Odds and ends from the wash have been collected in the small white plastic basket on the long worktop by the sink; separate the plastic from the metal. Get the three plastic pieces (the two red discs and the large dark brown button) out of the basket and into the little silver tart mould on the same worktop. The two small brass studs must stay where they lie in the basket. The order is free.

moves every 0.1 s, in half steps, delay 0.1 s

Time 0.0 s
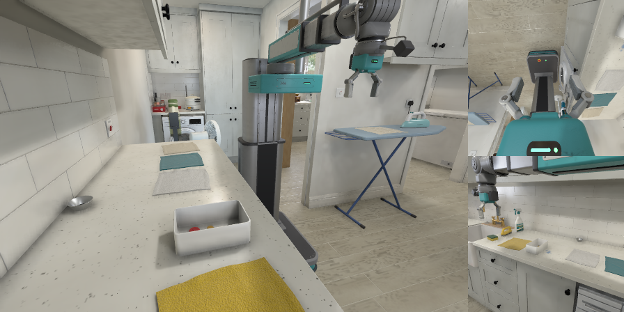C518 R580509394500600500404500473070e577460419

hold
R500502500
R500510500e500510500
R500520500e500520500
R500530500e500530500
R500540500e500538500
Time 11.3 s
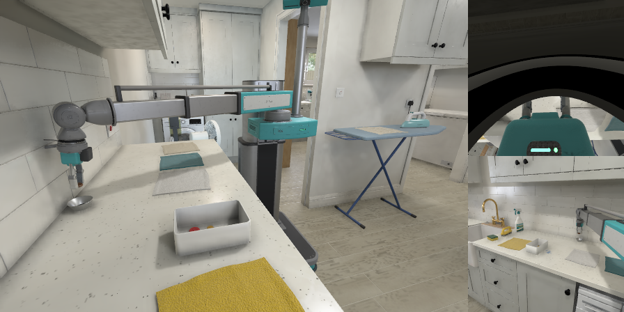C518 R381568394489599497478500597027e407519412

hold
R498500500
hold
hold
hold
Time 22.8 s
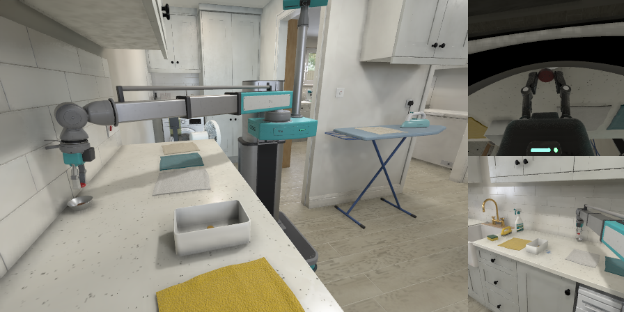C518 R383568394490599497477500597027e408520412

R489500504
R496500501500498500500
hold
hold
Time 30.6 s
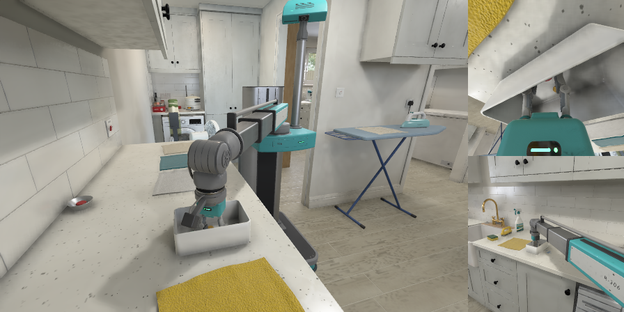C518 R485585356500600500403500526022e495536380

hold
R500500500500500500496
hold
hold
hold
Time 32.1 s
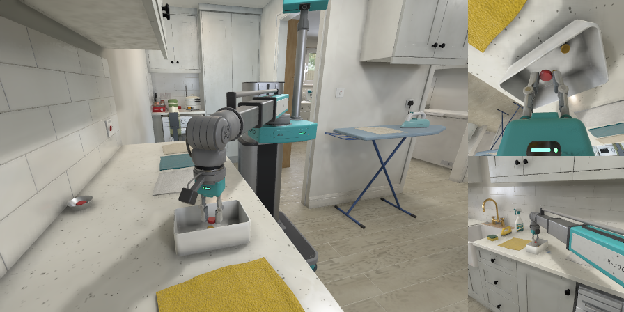C518 R485571356500600500403500526021e495523381

hold
hold
hold
hold
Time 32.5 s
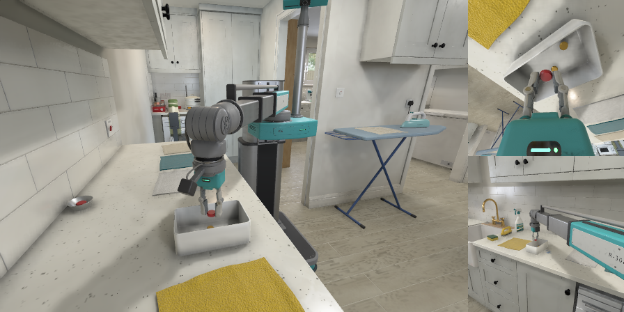C518 R485568356500600500403500526021e495519380

R474500510
R445500521
R421500531500500502500
R406500534499500504500
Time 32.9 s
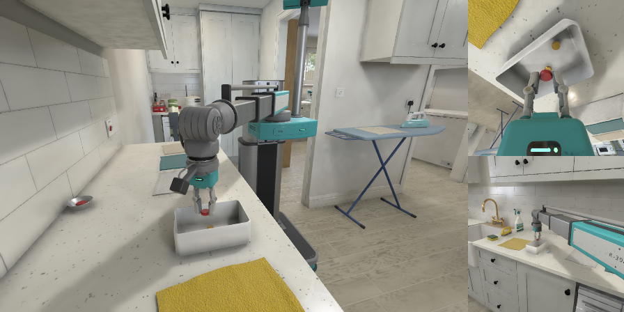C518 R479568359500600500403500526021e490519382

R400500537499500504500
R400500537499500504500
R400500537
R400500537499500504500
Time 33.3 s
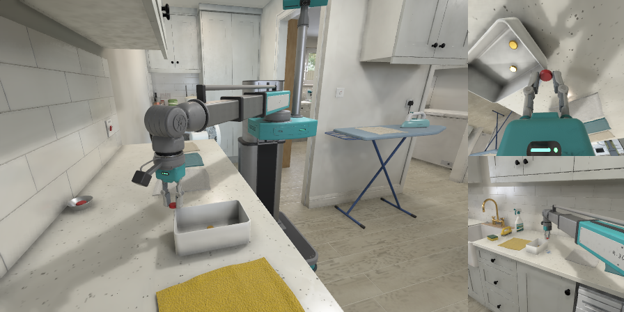C518 R458568366498600499403498526021e472519389

R398500536499500504500
R400500537499500504500
R400500537499500504500
R400500537499500504500
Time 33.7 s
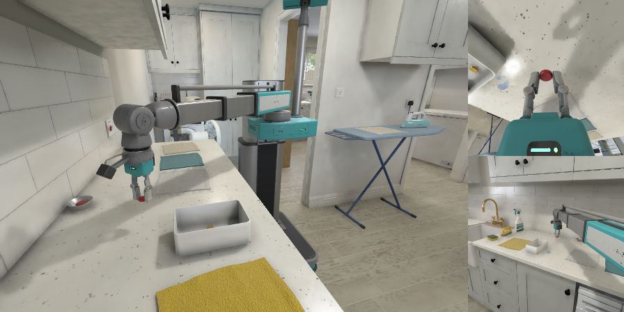C518 R436568374495600499403496526021e453519396

R400500537499500504500
R400500537
R400500537499500504500
R400500537
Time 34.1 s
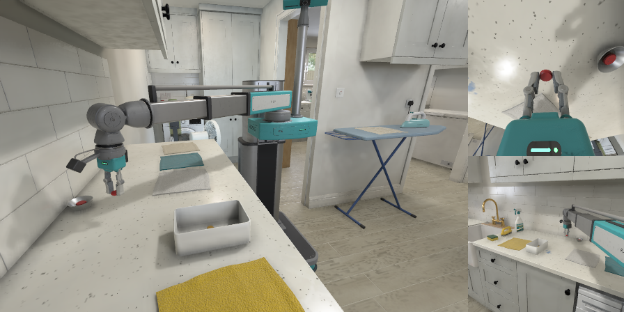C518 R414568383493600498404494526021e434519403

R400500537499500504500
R402500535499500504500
R415498531
R432498526501500504500
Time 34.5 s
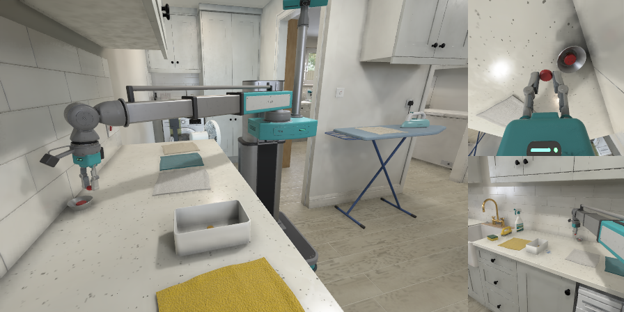C518 R392568391491600497404492526021e415520410

R454500516
R474500510500500502500
R487500504
R495498503
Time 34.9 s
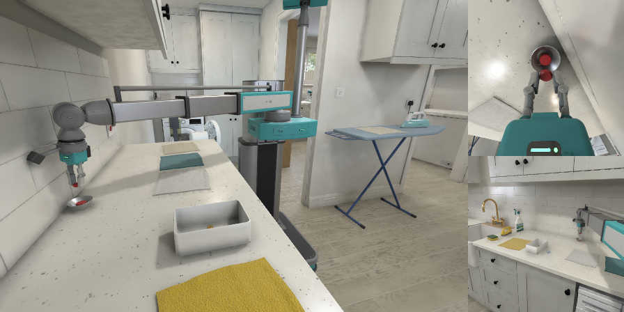C518 R381568395489599497404490526021e405519413

hold
R500500500
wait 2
R500504500
R500518500e500518500
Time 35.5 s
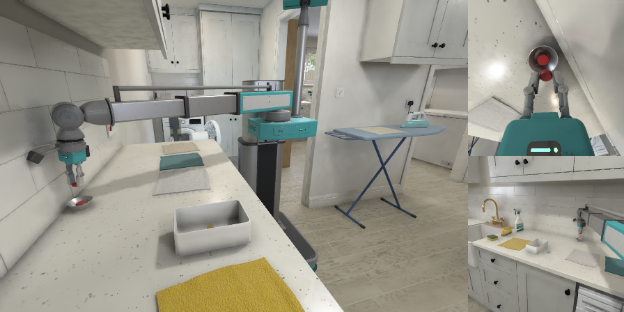C518 R380568395489599497404490526021e405519413

R500534500e500534500
R500546500e498542500
R500550500e498544500
R500546500e500544500
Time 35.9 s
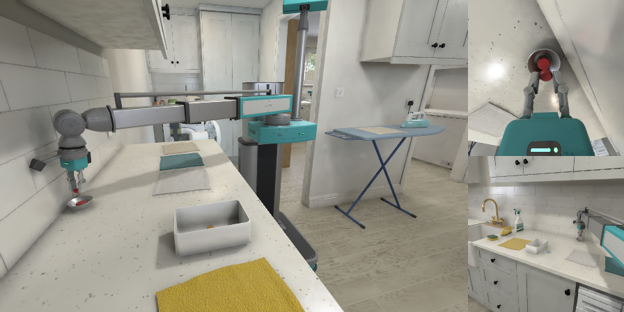C518 R380574395489599497404490526021e405526413

R500534500e500534500
hold
hold
R500496500500500500510
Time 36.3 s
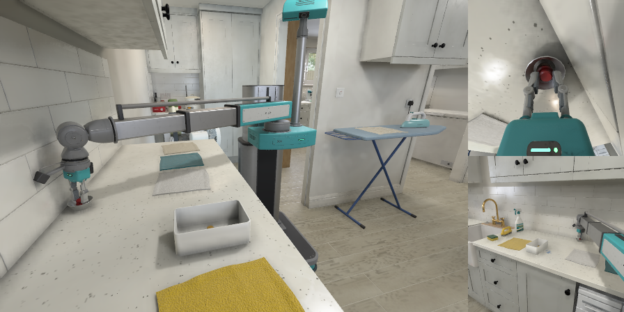C518 R380581395489599497404490526021e405533413

R500498500500500500504
hold
hold
R500500500
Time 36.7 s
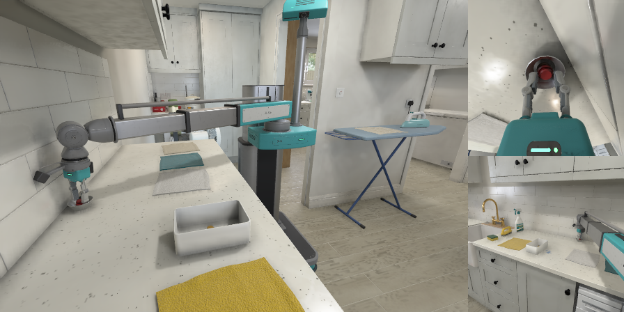C518 R380581395489599497404490526025e405533413

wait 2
R500498500
R500488500e500490500
R500472500e500474500
R500456500e500462500
R500448500e502456500
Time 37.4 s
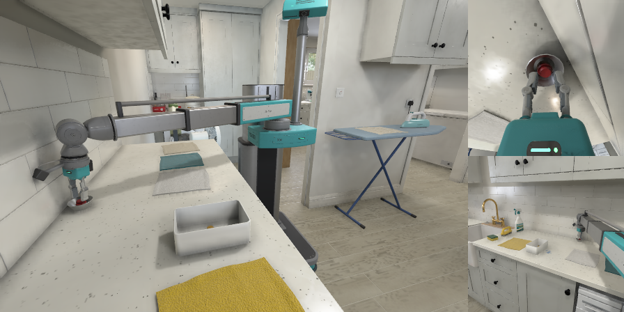C518 R380578395489599497404490526025e405530413

R500442500e502456500
R500442500e502456500
R500448500e500456500
R500460500e498460500
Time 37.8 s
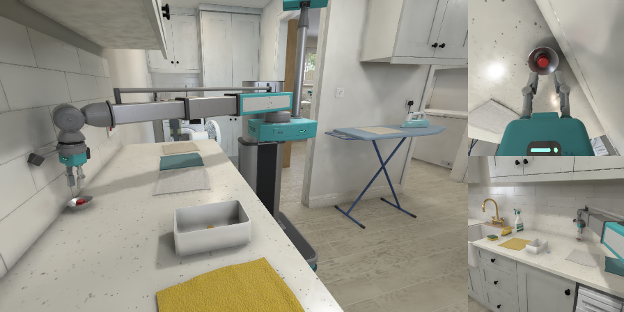C518 R380568395489599497404490526025e405520413

hold
hold
R500502500
hold
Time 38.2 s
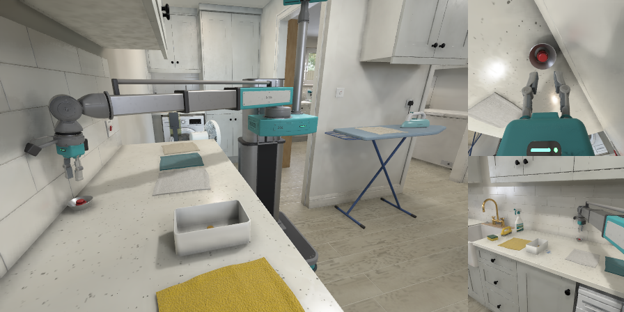C518 R380563395489599497404490526025e405515413

hold
R525500521501500496540
R549500543501500492540
R569498559502500490540
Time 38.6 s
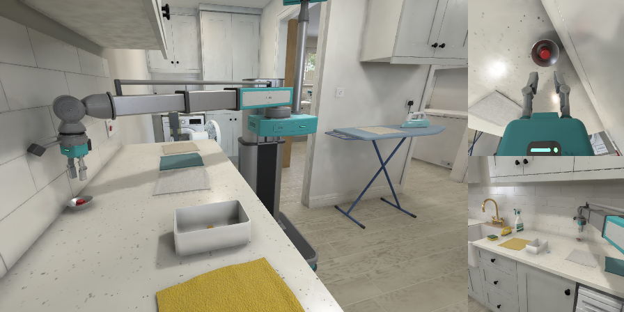C518 R383564398491600498404492526026e406515415

R572500564504500489540
R558500551504500491536
R539500533501500492500
R520502516
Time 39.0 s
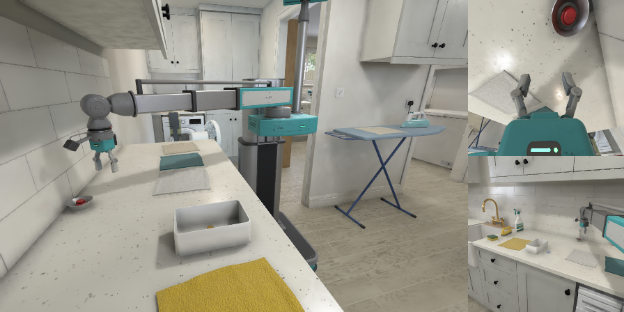C518 R397563410498600500403498526055e417515426

R507500507
R502500502
hold
hold
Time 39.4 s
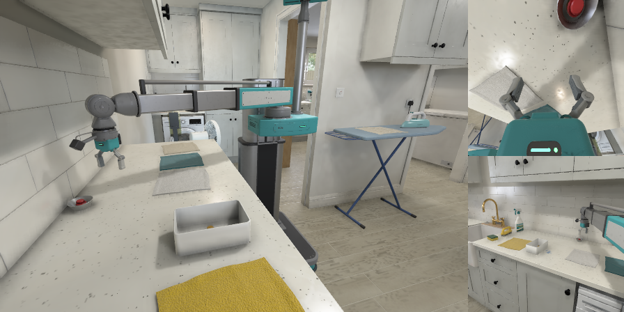C518 R399564411500600500403500526070e419515428

hold
hold
hold
hold
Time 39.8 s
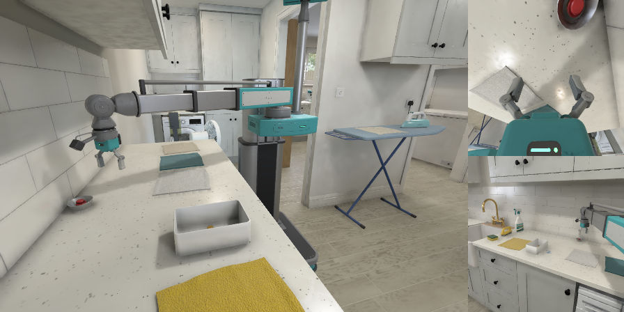C518 R399564411500600500403500526070e418515428

hold
hold
hold
hold
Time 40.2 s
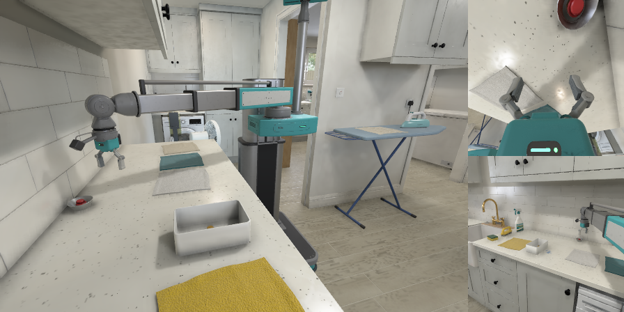C518 R399564411500600500403500526070e418515428

done
